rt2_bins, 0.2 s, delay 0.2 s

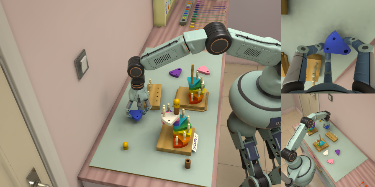R -205 -648 48, 0 0 -100, -72 -69 0, 43, tips 0 -19 145, 46 27 146, -14 8 146. Base. Camera 797 -948 978, -75 23 -62, 35 94 -7

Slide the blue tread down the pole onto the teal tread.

0 123 150 165 127 128 195 205 128 128 128 128 128 128 128 128 128 128 128 128
